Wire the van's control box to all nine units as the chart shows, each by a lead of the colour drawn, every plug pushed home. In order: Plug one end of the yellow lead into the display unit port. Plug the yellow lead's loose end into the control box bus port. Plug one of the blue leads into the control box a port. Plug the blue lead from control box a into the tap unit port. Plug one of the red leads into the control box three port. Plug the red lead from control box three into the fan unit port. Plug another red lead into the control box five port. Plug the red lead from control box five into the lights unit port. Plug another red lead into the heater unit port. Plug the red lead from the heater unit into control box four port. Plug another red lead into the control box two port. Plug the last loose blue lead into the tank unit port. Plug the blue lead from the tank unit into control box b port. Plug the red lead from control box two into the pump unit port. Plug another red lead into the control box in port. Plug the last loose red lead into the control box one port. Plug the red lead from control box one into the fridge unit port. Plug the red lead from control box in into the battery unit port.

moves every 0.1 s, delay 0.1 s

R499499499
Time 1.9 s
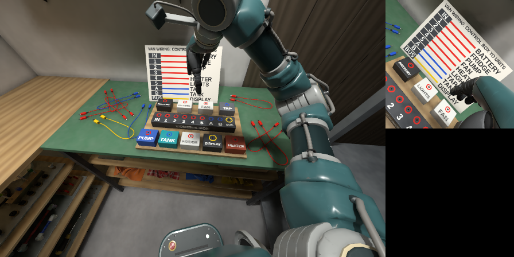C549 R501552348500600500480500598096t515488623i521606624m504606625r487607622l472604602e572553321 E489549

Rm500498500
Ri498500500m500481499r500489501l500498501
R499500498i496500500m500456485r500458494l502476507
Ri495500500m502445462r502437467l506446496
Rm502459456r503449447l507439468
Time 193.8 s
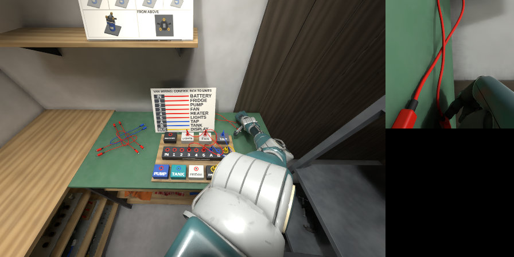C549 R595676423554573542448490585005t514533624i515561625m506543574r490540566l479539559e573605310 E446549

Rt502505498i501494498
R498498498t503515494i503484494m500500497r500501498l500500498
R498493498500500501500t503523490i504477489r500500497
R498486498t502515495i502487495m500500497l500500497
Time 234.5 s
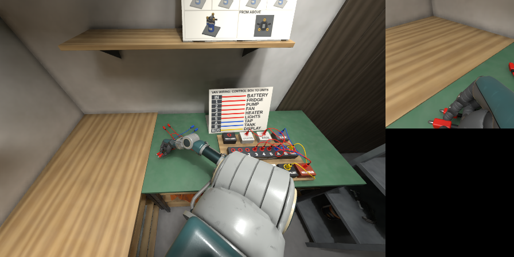C549 R455668347447576463442500582000t515536624i516558625m506544567r491540559l479540553e557627292 E446549

R503483500505501502500m500500497r499501499l500501499
R506468502509501503500
R513457506514500504500
R519453511517499504500m500501499r500501499l500501499
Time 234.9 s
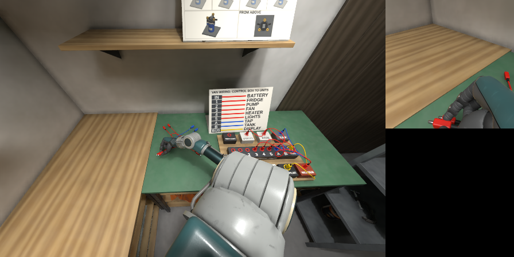C549 R456661348445577469443493582000t515536624i516558625m506544564r490541557l479541552e560627290 E446549

R522454513519498502500t503515495i503485494
R522456513519498500500t503518494i503483493r500502499
R521459513519498498500t503520492i503480491
R519461513519497497500t503523491i504478490
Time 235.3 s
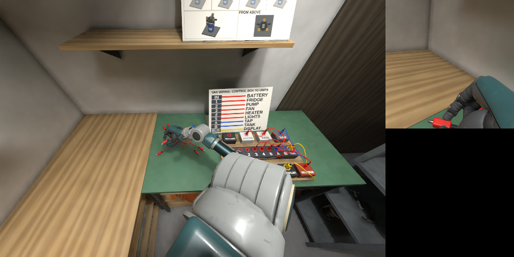C549 R465641355443582490442469576000t516536624i516557625m506545563r490542556l478541551e570620290 E446549

R519462512519497497500t503520493i504481492
R519462511519498497500t502512496i502489496m500500499
R518461510519498496500t502513496i502487495
R517459510518497496500t501511496i499488495e515483505
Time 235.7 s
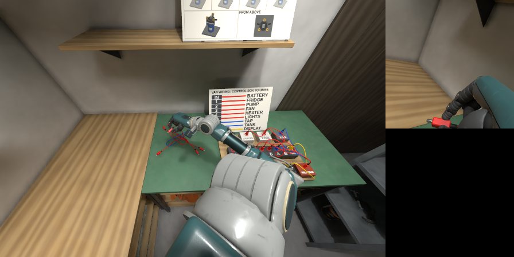C549 R474625362447584512438452562000t517536624i519557625m506545563r490543556l478542551e578613291 E446549

R516456509518497497500e514482505
R516454508519496497500t501513495i502487495m500500501
R515451507518495497500t501513496i502489496
R514449506517495497500
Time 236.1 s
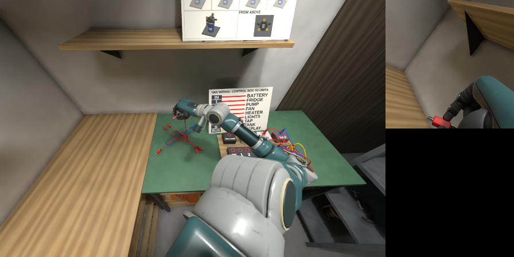C549 R482606367450580533432441544001t517535624i516557625m507545562r490543556l478542551e585605294 E446549

R513447504515495498500i501489496
R511447501512494499500t500513496i502487495
R508446498510493500500t500516495i502484494
R506445496507492501500t500513495i502487495
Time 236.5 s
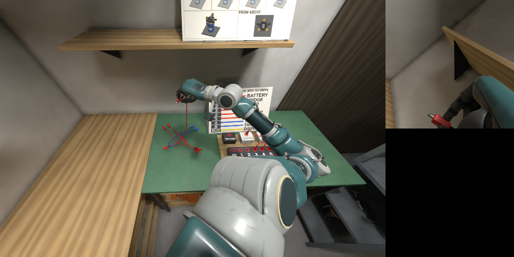C549 R488582370450573546428435524001t517536624i516558625m507545563r490543556l478542551e589596298 E446549

R504445494505492501500t500512496i502488496
R503445491503492501500
R501446487501491501500e494482525
R498446483499491502500t499511496e494479526
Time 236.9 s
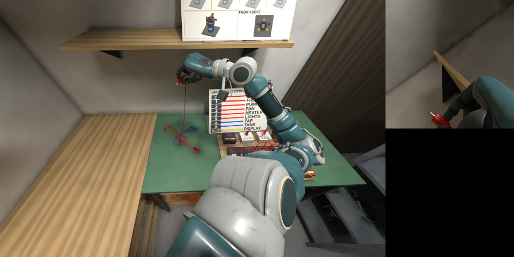C549 R490558368443569545427433510001t518536624i516558625m507545563r490543556l478542551e587590307 E446549

R496448479497491502500e492478526
R495450475496492502500e491477525
R493453470495492502500e490476523
R491458465494493502500e490476520
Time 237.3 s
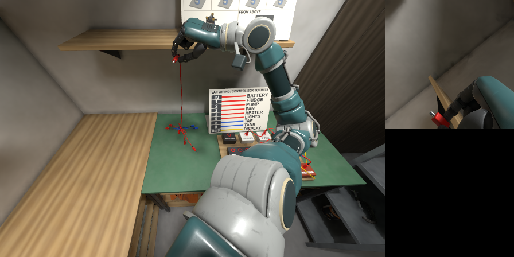C549 R489536359436569535428431502001t517536624i516558625m507545563r490543556l478542551e584580318 E446549

R490464459492494501500e493478516
R489472454491494500500e494480513
R488484450491495500500t500514495i502485494
R489499451491496499500t501517494i503482493
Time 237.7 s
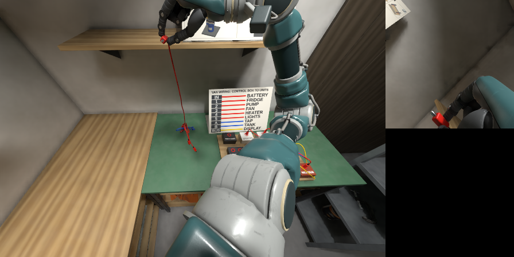C549 R485520341432571520428430503001t517536624i516558625m507545563r490543556l478542551e580569326 E446549

R494522463490497498500t501520493i503479491
R500541479489498497500t502522491i504477489
R508551493489499496500t502525489i501475487e516539470
R514552501490500495500t506526489i498475487e516540464
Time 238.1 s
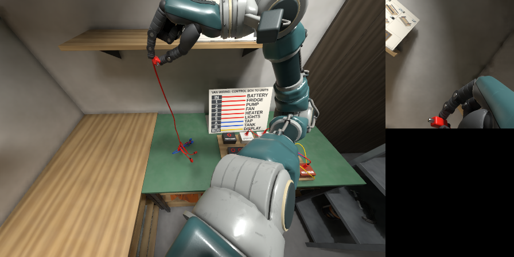C549 R482528326434574506426433510000t514537624i523556625m507545563r490543556l478542551e581573324 E446549

R520550504490502494500e514539461
R523548505490503494500t508527488i505476488e511536459
R526547507491504493500
R528545508492505492500
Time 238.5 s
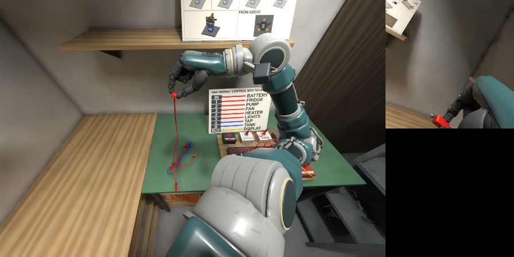C549 R490551327439579496422441522000t516535624i516556625m507545563r490543556l478542551e587590307 E446549

R531543509493506491500
R533541509494507491500t502527488e507515459
R535539509495509491500
R537538509497510490500
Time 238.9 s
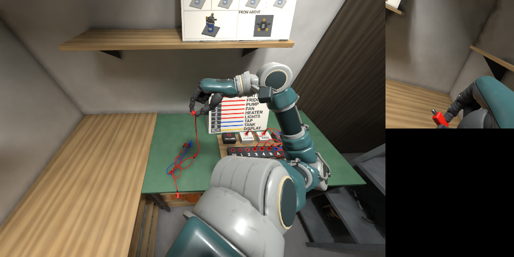C549 R504570331448585491419454535000t519536624i516556625m507545563r490543556l478542551e590600289 E446549

R538537509499511490500
R538535510500512490500
R539534510502513490500
R540533510503514490500
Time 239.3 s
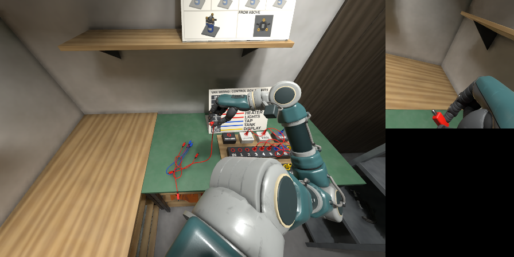C549 R522587335459591496420466550000t518536624i516556625m507545563r490543556l478542551e590604272 E446549

R539531509505515490500t501526488i505475488
R538529508507515490500
R537528508509514489500
R536527509510513489500
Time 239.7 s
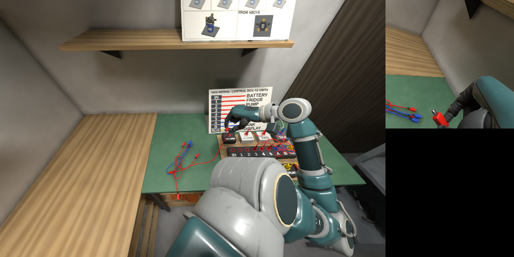C549 R540601340473596511429473565000t518536624i516557625m507545563r490543556l478542551e587608256 E446549

R535527509510513489500
R533527508511512488500
R531527507511510487500
R529528507511508486500t500526489
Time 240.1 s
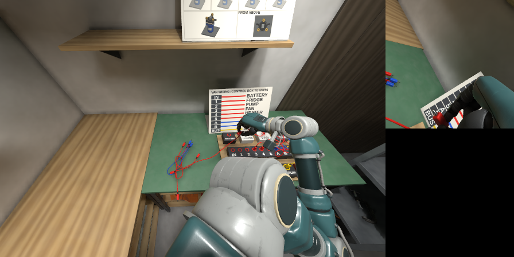C549 R557614345493596528438473574000t518536624i516557625m507545563r490543556l478542551e579613244 E446549

R528531507512506485500
R525534506512504485500e482504478
R521535505511502484500e496491475
R519537504510500483500e505483477
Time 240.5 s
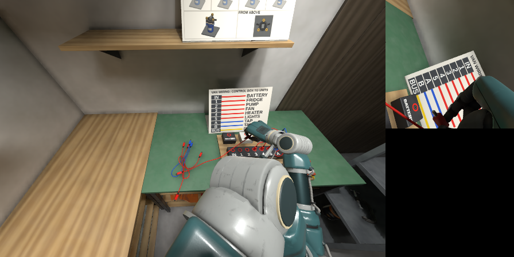C549 R571627348516588544439474575000t517536624i516557625m507545563r490543556l478542551e570617235 E446549

R515538503509498483500e509482482
R510538502508496483500e512482488
R505537502507494483500e518480495
R502534501506493484500e522478501
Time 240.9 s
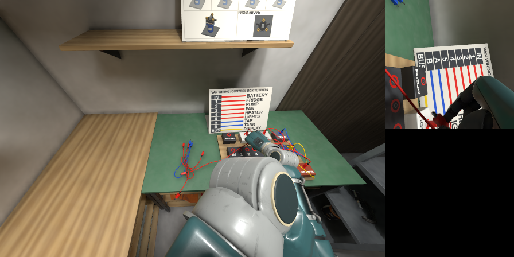C549 R579643350535575556431480570000t516536624i516557625m507545563r490543556l478542551e573610227 E446549

R500526500504494487500t501523491i504478490e518484504
R499516499502495491500t501520493i503481492e511491505
R498507499t501512496i502489496m500500499r500500499e505496503
Re503499502
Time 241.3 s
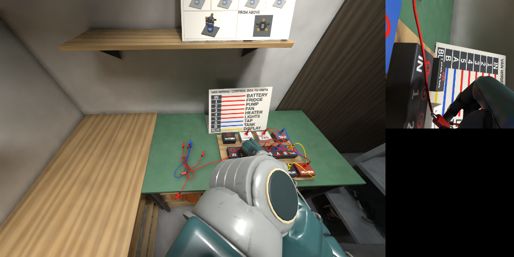C549 R580654351544564564422491562000t515536624i516557625m507545563r490543556l478542551e579603227 E446549

hold
hold
hold
hold
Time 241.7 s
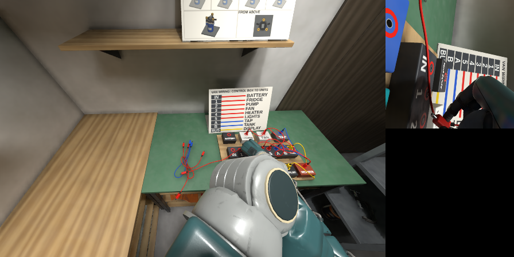C549 R580655351544563564422491562001t515535624i517557625m507545562r490543555l478542551e580603227 E446549

hold
R498499500
hold
hold
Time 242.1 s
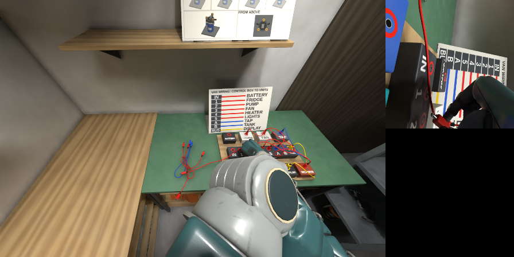C549 R580654351543563564422491562001t515536624i517557625m507545562r490543555l478541551e579603227 E446549

R498498500500500499500
R498490500501498497500
R499481501503497494500
R502475504506495491500
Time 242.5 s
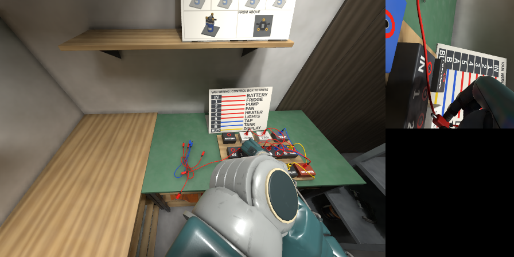C549 R580653351544562565421492561001t515536624i517557625m507545562r490543555l478541551e580603227 E446549

R503478507508492488500t503512496m500500501
R503501507508492487500
R503526505508494488500e525479523
R501530502507495491500e515491520
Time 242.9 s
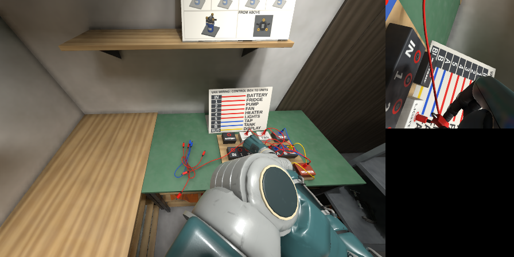C549 R582646354546548575415500553001t516535624i517557625m507545563r490543555l478542551e588594230 E446549

R498521500504496495500t502514496i502487495e505501512
R497511499t501512496i501488495
R498503499
Ri501489496
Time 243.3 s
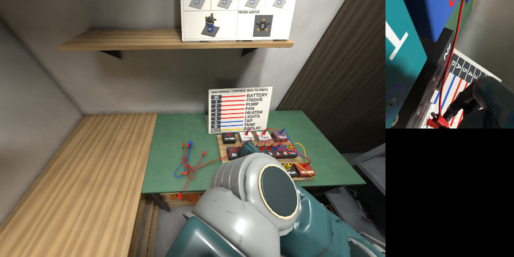C549 R582655354546538580412504548001t516535624i517557625m507545563r490543555l478542551e591592235 E446549

hold
hold
Re498503500
hold
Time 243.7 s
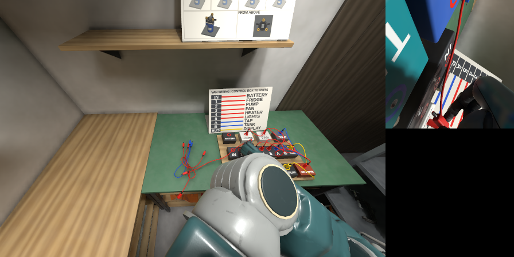C549 R582656354546539580412504548001t516535624i516557625m507545563r490543555l478542551e591592235 E446549

Re495506498
hold
Re495507498
hold
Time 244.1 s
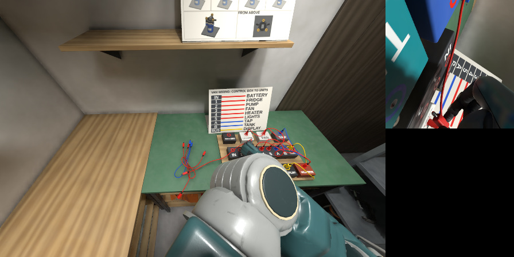C549 R582656354545539580412504548001t516535624i516557625m507545563r490543555l478542551e589595233 E446549

Re496505498
R499499500
Re496506499
hold
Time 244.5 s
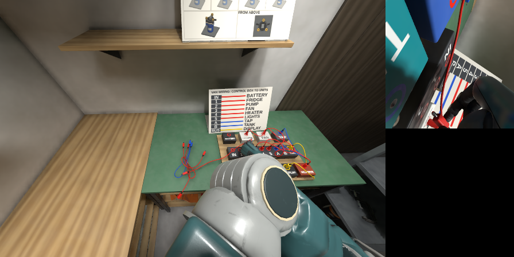C549 R582656354545539580412504548001t516535624i516557625m507545563r490543555l478542551e587597232 E446549

hold
Re495505499
hold
Re493507498
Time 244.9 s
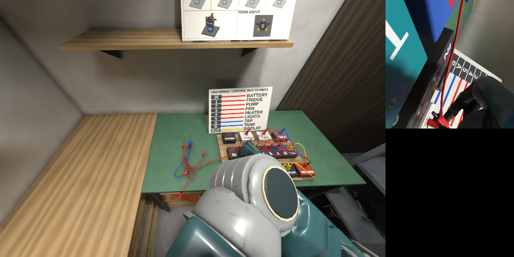C549 R582655354545539580412504548001t516535624i516557625m507545563r490543555l478542551e585599231 E446549

R500500500501501500500
Re493508498
R499499500e494507498
Re492509498
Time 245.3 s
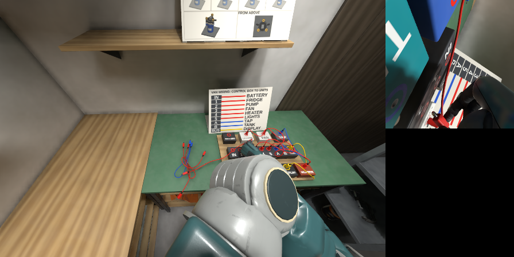C549 R582656354546539580413503548001t516535624i516557625m507545563r490543555l478542551e582602230 E446549

Re489511498
Re486514498
Re486513498
hold
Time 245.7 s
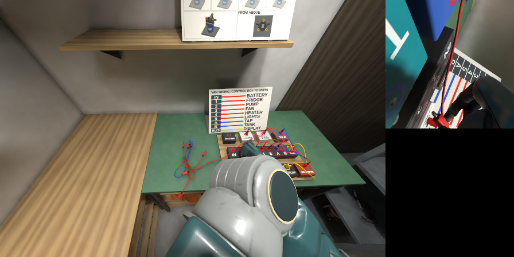C549 R582656354546539580413503548001t516535624i516557625m507545563r490543555l478542551e577606228 E446549

hold
hold
hold
R498499490500495500500
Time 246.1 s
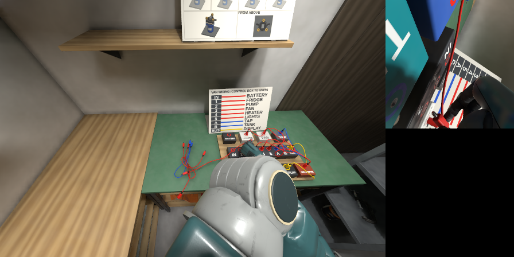C549 R582656354546539580413503548001t516535624i516557625m507545563r490543555l478542551e575608228 E446549

R497499481500490501500e486504487
R496499477501488502500t501513495i502487495e491499487
R496499478502488502500t501516495i503484494e498494490
R496500479501488501500t502519493i504481492e503490492
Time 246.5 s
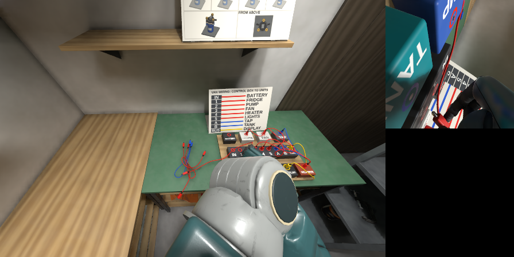C549 R581655347533539586407501536001t516536624i516557625m507545563r490543555l478542551e571608224 E446549

R497500479500488500500t502521492i504479491e507488494
R496500479501488500500t502524490i502476489e510486495
R497501480501489500500t503526489i501474487e511486497
R498507485500493500500t504523490i503477489e509490500
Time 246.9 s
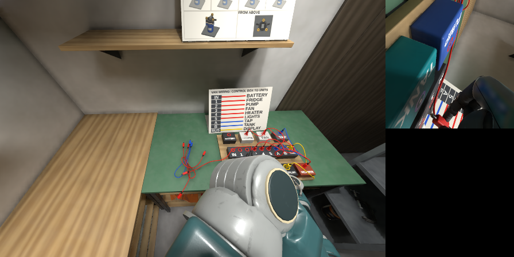C549 R579655338517537591402500519000t515536624i518557625m507545563r490543555l478542551e573603220 E446549

R498513491t504515495i501485494m500500499e506495502
R498512494t503511497i500489496e504498502
R499508495i501489496e503498501
R499504494t502512496e503496500
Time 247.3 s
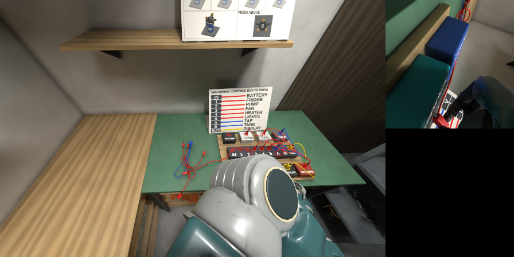C549 R579660334513537592401500515001t517535624i516557625m507545562r490543555l478542551e576600220 E446549

R499500494t501513496e504494499
R499498495497499500500e509488500
R498497496494499500500e514483502
R498496496492500501500
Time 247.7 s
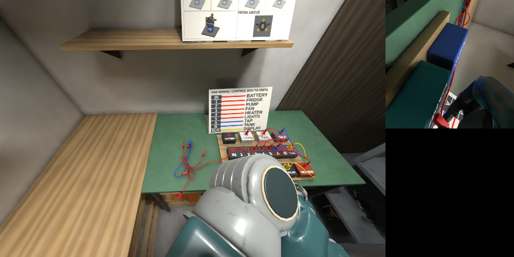C549 R579660332513540591401500514001t517535625i516557625m507545562r490543555l478542551e578597219 E446549

R497496495492500501500
R498496495493500501500e504492499
R498497495493500501500e498500497
R498498496493500501500e498501498
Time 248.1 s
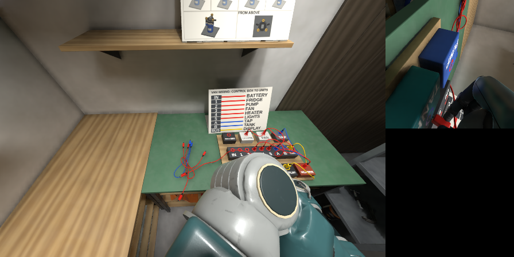C549 R578659329512550586401500514000t517536624i516557625m507545562r490543555l478542551e582591219 E446549

R499498496492500501500e500500499
R498499496492500501500e499500499
R498499496493500501500e500500500
R498498499e501500501
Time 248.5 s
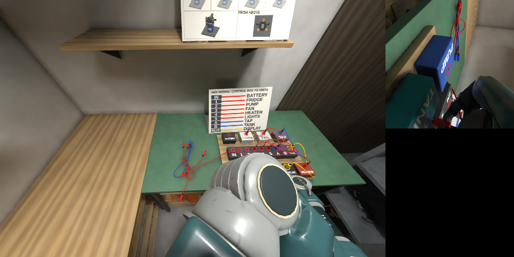C549 R578659328511560579401500514000t517537624i516557625m507545562r490543555l478542551e581591218 E446549

R499495503t500511496i502488495m500500501e502500502
R499488507e503499503
R499482512e505499505
R501483526499498499500e510506519
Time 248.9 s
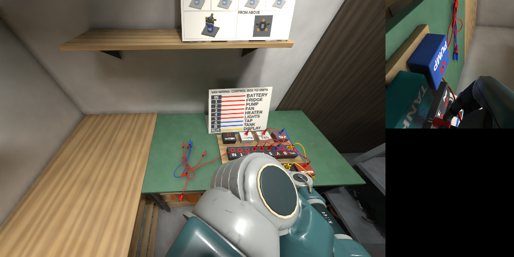C549 R578656330511562578401500514000t517536624i516557625m507545563r490543555l478542551e582590219 E446549

R503488539499495499500e512518533
R505495542499494497500e512519539
R505499537499495495500e514510536
R502502525
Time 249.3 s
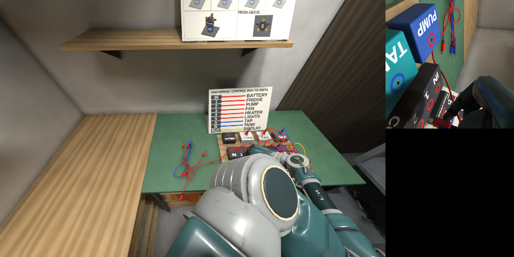C549 R580652345507563578400503507001t517535624i516557625m507545563r490543555l478542551e586596230 E446549

R499505513t500513496i502487496
R499503505500500499500
hold
hold
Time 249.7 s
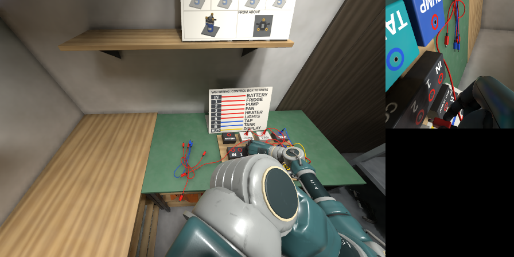C549 R581653351508563577400506505001t516536624i516557625m507545563r490543555l478542551e589597238 E446549

hold
hold
R499506499503500503500
R499511498505500506500
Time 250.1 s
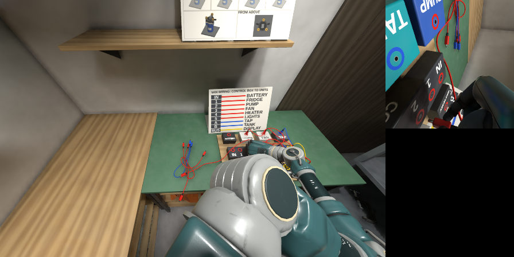C549 R581653351507563578400505505001t516535624i516557625m507545563r490543555l478542551e589597238 E446549

R499509498504500505500
R499505499
R499505500
R499505500
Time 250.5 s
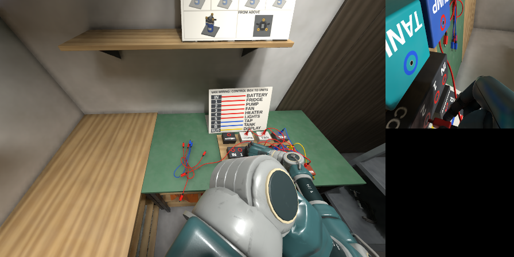C549 R581657350504559581400499505001t516535624i516557625m507545563r490543555l478542551e585603237 E446549

hold
Rt501514495i502486494
Rt502517494i503483493
Rt502520493i503480492
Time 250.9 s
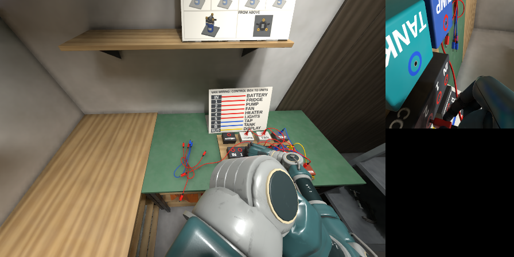C549 R581658351504559581400499505001t516536624i516557625m507545563r490543555l478542551e585603238 E446549

R499501500499500500500t503524491i505477490
R500502500499500503500t503525489i505475488
R501503500499500506500t503526489i505474487
R500503500t503525489
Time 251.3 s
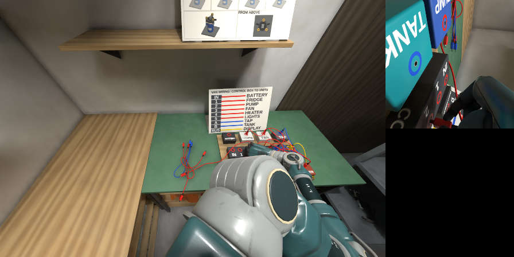C549 R581658351502560580400496505000t515537624i516557625m507545563r490543555l478542551e585604238 E446549

R499504500i505475488
R499505500
R500505500
R500505500t505524490
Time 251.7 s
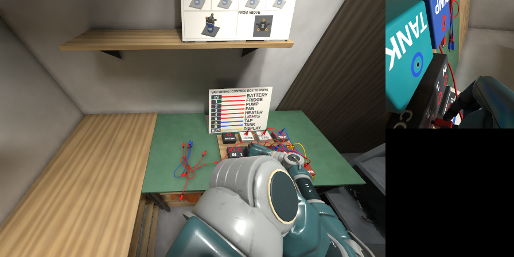C549 R581659351500560580400493505000t514537624i516557625m507545563r490543555l478542551e585605240 E446549

R500506500
hold
R500507501
R499507501
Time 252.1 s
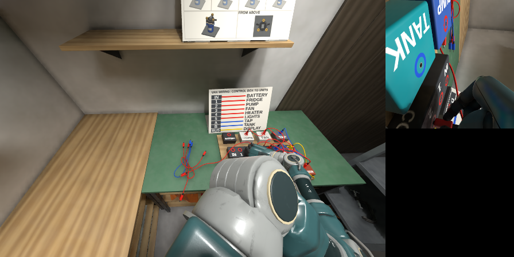C549 R582660351500560580400493505000t514537624i516558625m507545563r490543555l478542551e585605240 E446549

R499506500
R499506500
R499507500t507523490
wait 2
R500503500t504512496i502487495
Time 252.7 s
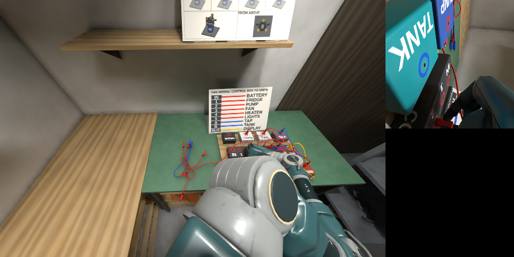C549 R581660351500559581400493505000t514537624i516557625m507545563r490543555l478542551e584606241 E446549

R499500499t500501500i500500501
R499500499t500499500i500501500
R499499498t500499500i500501500
R499493493t500498500i500501499
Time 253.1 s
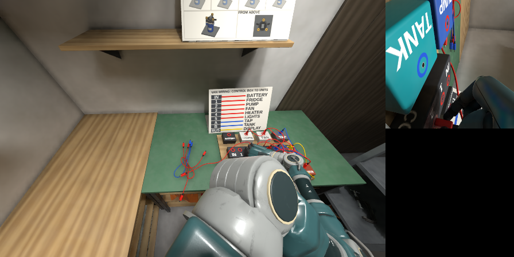C549 R581660350500560580400493505002t513536624i516560626m507545563r490543555l478542551e584605239 E446549

R498485487t500498500i500502499
R495470484t500493500i499507499m500498503r500498504l500499503
R492458486t501493500i499506500m500499504r500499504e503481480
R484454493m500499507r500498507l501498506e498490485
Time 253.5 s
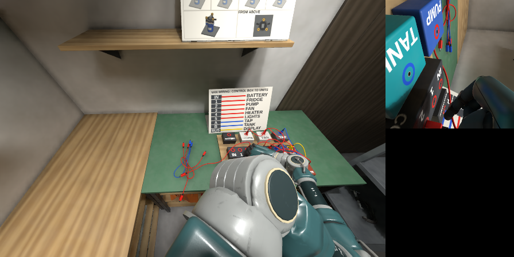C549 R581653346501560580400494506006t513532624i516562625m507545564r490542556l478541551e585600233 E446549

R475457500499500500500m500500504r500499504l500499504e492504492
R465467508499500499500l500500502e490515501
R458479513499500499500m499500502r500500502l500500502e495513508
R453491516r500500502e501508513
